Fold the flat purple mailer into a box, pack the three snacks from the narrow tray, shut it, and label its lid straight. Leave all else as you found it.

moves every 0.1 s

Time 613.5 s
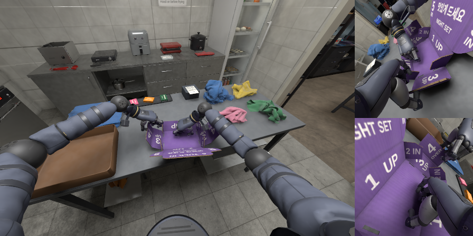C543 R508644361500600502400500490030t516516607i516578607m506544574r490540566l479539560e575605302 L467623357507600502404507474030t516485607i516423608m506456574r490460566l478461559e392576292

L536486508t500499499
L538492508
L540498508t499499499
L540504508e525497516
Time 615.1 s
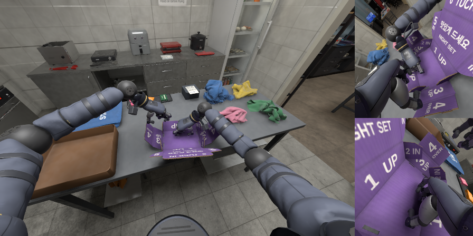C544 R508644360500600501400500490030t517516607i516578607m506544574r490540566l479539560e575604301 L475609352496600500402496479029t516484607i516423608m506456574r490460566l478461559e396567297

R501491501499500499500t500505499 L488498471497507517500
R505476501t500505500i500495500 L487496470496507517500
R509463501501501498500i500495500 L488497470496507516500
R512461502i500495500 L493498481498504510500
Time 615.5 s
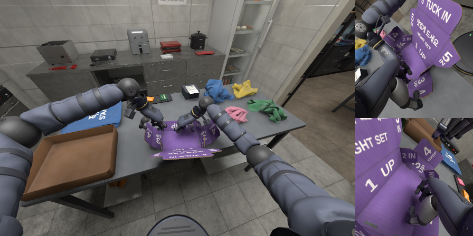C544 R510635360502600501400502491021t517522606i517571607m506544574r490540566l479539560e577601302 L468607338471596497405471490029t516484607i516423608m506456574r490460566l478461559e394560296

R516464505502500497500i500495500
R522470509505500496500t500502500i500495500
R528474513508501495500t500503500i500495500
R532477514510501495500t501504500i501495500
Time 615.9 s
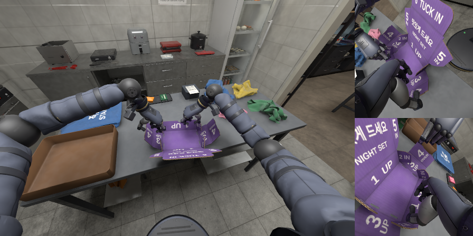C544 R520621364508599508401509492015t517524606i517565608m506544574r490540566l479539560e583594304 L468607337468595497406468491029t516484607i516423608m506456574r490460566l478461559e394559296

R532478514511501494500t501504500i501495500
R532478515510501494500t501504500i501495500
R530480515509501495500t500504500i500495500
R518489509506500497500t500503500i500495500
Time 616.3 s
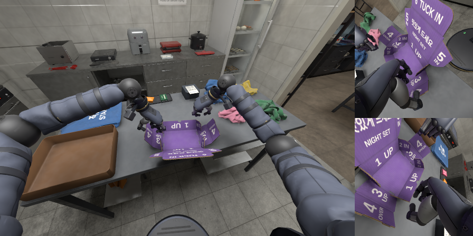C544 R534611371516596523402518495007t518529606i518559608m506544574r490540566l479539560e590589304 L468607337468595497406468491029t516484607i516423608m506456574r490460566l478461559e394559296

R505497503t500504500i500495500
Rt500504500i501495500
Rt500504500i501495500
Rt500504500i501496500
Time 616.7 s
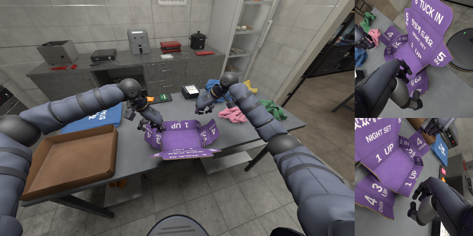C544 R535610372517595525402519496000t518534607i519554608m506544574r490540566l479539560e591588304 L468607337468595497406468491029t516484607i516423608m506456574r490460566l478461559e394559296

Rt500504500
R500500499t500504500 L500500499
R500499497t500504500 L500499497
R500498496t500504500 L500498496
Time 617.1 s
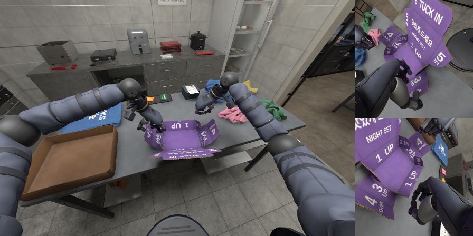C544 R535610371517595525402519495000t518538607i520551608m506544574r490540566l479539560e591588304 L468607336468595497406468491029t516484607i516423608m506456574r490460566l478461559e394559296

R500499497t500505500 L501498497
Rt500503498i500496498r500500499
Ri500497498m500500497r500500497l500500498
R500500500l500500497
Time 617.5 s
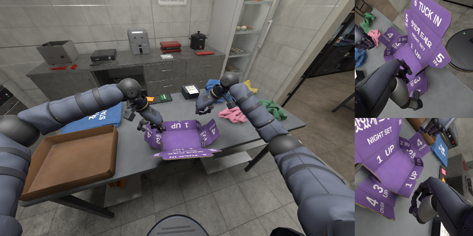C544 R535609371517595525402519495000t517540607i519551608m506544574r490540566l479539559e591588304 L468606335468595497406468491029t516484607i516423608m506456574r490460566l478461559e394559296

Rm500500497r500500497
Rm500500497r500500497l500500498 Lt503499501i500497501
Rm500500497r500501498l500501498 Lt524486504i500483506m499499514r500500502l501500501
Rr500501498 Lt545466498i502459504m498475543r499493531l500500513
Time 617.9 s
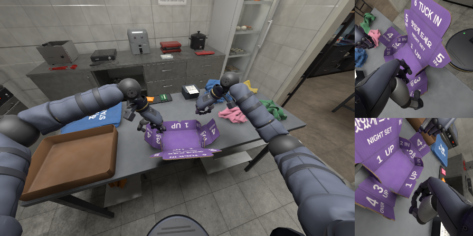C544 R535609371517595525402519496000t517540606i519551608m507544570r490540562l479539556e591588304 L468606335468595497406468491029t522482609i516418610m506457577r490460566l478461560e394559296

Lt550447484i507446494m497424546r495454554l493481539
Lt530436470i507455486m499394513r493409538l485442540
Lt498441467i508477488m500413485r494405505l482423516
Lt484461478i505491493r495440482l486434489
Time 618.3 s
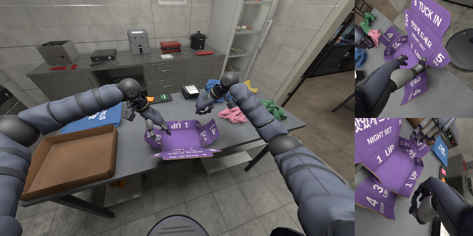C544 R535609371517595525402519496000t517540606i519551608m507544569r490541561l478540555e591588304 L468607335468595497406468491040t573415584i523362602m504358613r484380617l465412605e394559296

Rt501502499 Lt489484489m501494494r499480486l495475489
Lt495497499i500512508m500507506r500495494l499494495
Lt502503503i498538513m500533516r501513507l501506504
Rt500501499 Lt504505505i498550507m500550510r503540512l504523508
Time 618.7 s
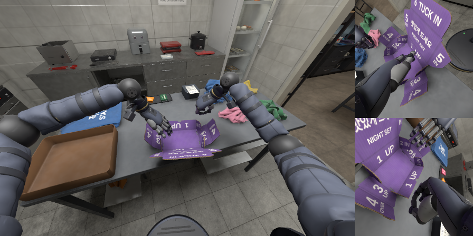C544 R535609371517595525402519495000t518540606i519551608m507544569r490541561l478540555e591588304 L468607335468595497406468491017t560399575i525374609m504359612r483362604l461385592e394559296

Ri501499499 Lt505505504i498542498m500550501r503552505l507538504
Li499525492m500536492r502541497l506539496
Lt502502500r501522494l504524493
Lt500501500r501509497
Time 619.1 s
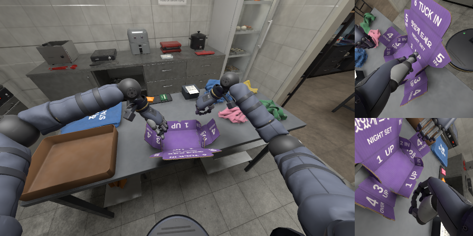C544 R535609371517595525402519495000t517539606i520551607m507544569r490541561l478540555e591588304 L468607335468595497406468491000t564404579i523418605m504414612r486416608l468428593e394559296

Lr500506497l501504498
R500506500e503499499 L500506499
R499519502 L500519499500501500500r500502499
R499528502t500502499 L500527499
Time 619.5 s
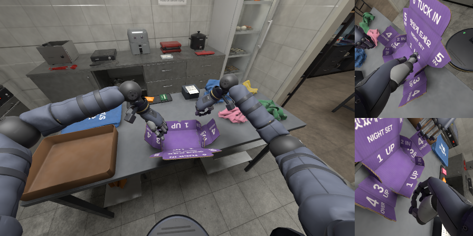C544 R535613371517595525402519496000t517539606i520551607m507544569r490541561l478540555e592589303 L468610335468595497406468492000t564404579i523419605m504415611r486422605l469431591e394561296

R499529501 L500528500
R500524501 L500523500
R500519500i500498499 L500517499
R500513497 L499512499
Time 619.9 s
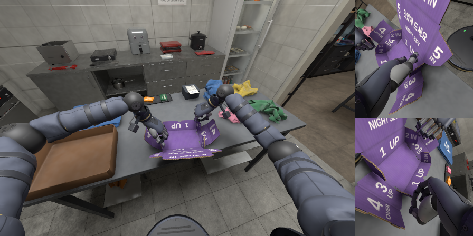C544 R535624371517595525402519495000t517539606i520551607m507544569r490541561l478540555e592593301 L468620335468595497406468492000t564404579i523419605m504416611r487422606l469431591e394566295

R499507491 L499508500
R499505487 L500505500
R499505487 L500505499
R499505487 L500506502m501498501
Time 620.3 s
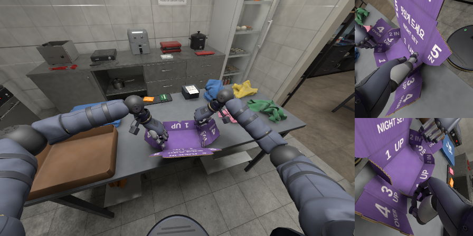C544 R535627367517595525402519495000t517539606i520551607m507544569r490541561l478540555e594596298 L468623335468595497406468492000t564404579i523419605m504418610r487422606l469431591e394567295

R499507488 L500506508
R499509489 L500505513e508498506
R499510488 L500504515
R500509491 L500505515
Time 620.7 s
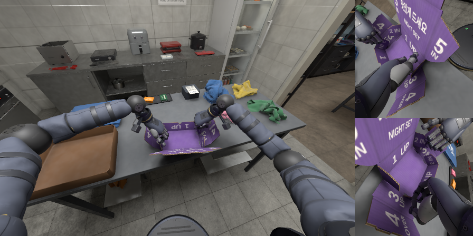C544 R534630361517595525402519496000t517539606i520551607m507544569r490541561l478540555e596598294 L468626340468595497406468492000t564404579i523419605m505415611r487422606l469431591e397568297

R500505496 L500508514
Ri500499500 L500509513m500501500
L500511513
L500509510
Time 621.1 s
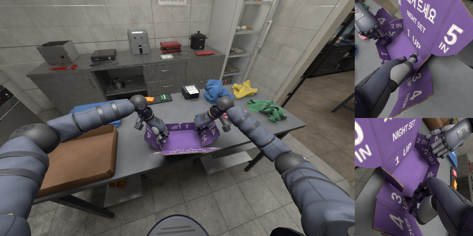C544 R534632360517595525402519496000t517539606i520551607m507544569r490541561l478540555e597599293 L468630346468595497406468492000t564404579i523419605m505416611r487422606l469431591e400570299

R500501500t500501499i500499499 L500505504
Ri500499499
hold
L499500500500500501500r500499500
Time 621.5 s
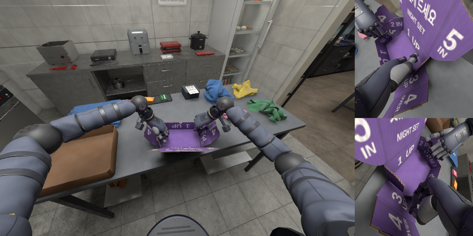C544 R534632360517595525402519495000t517539606i520551607m507544569r490541561l478540555e597599293 L468631347468595497406468492000t564404579i523419605m505416611r487422606l469431591e401570299

hold
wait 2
L500500500
R500499500t501502499
hold
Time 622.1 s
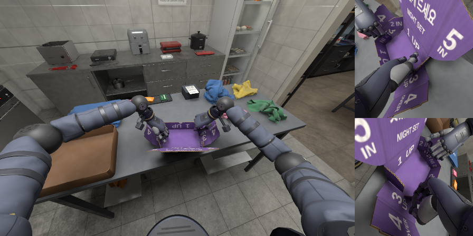C544 R534632360517595525402519495000t517539606i520551607m507544569r490541561l478540555e597599293 L468631347468595497406467492000t564404579i523419605m505416611r487422606l469431591e401570299

hold
hold
R500491500
R500482500
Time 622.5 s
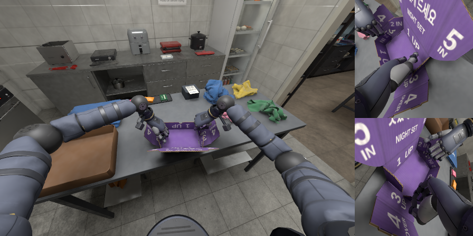C544 R534629360517595525402519495000t518539606i520551607m507544569r490541561l478540555e597598294 L468631347468595497406467492000t564404579i523419605m505416611r487422606l469431591e401570299

R502475499497500502500
R505472497493500504500
R508471495490500506500
R509471494488499508500
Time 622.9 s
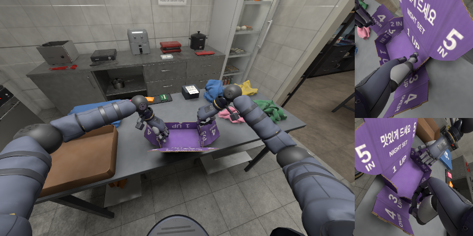C544 R537617358510599514401511494000t518539606i520551607m507544569r490541561l478540555e598594296 L468631347468595497406467492000t564404579i523419605m505416611r487422606l469431591e401570299

R510471494487499509500
R509474495488499508500
R505484497492499505500
R501494498
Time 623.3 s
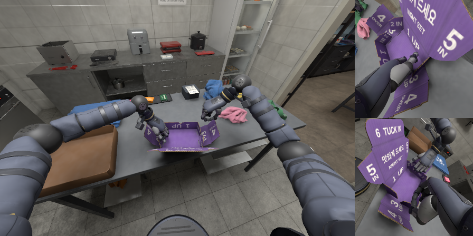C544 R539608356500600500400500491000t518539606i520551607m507544569r490541561l478540555e598590299 L468631347468595497406467492000t564404579i523419605m505416611r487421606l469431591e401570299

Lr499500501
R500500500i500498499
R500502501501500499500
R496510503506502496500
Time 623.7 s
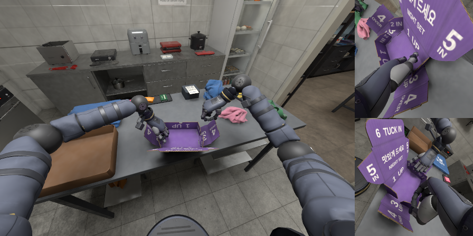C544 R539608356501600502400501492000t518539606i519551607m507544568r490541561l478540555e598590299 L468631347468595497406467492000t564404579i523419605m505416611r486422606l469431591e401570299

R492517506510504493500
R491520507512504491500
R491521507513504491500 Lr500500499
R492523505511503493500
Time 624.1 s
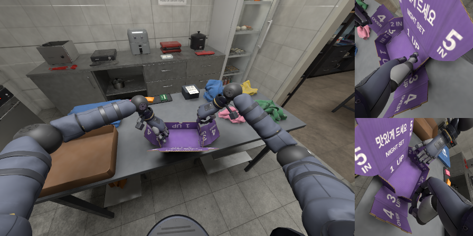C544 R536617360515597519401515499000t518539606i519551607m507544568r490541561l478540555e598593297 L468631347468595497406467492000t564404579i523419605m505416611r486422606l469431591e401570299

R494525504508502495500 Lr501499500
R497525502505501497500 Lr501499500
R499523501
R500517500
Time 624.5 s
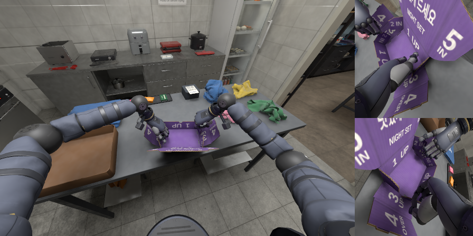C544 R535628361519595524402519502000t518539606i519551607m507544568r490541561l478540555e597597294 L468631347467595497406467492000t564404579i523419605m505416611r487421606l469431591e401570299

R500512500 L500499500
R500509500 L500491500
R500507499 L500482500
R500504499 L500479499
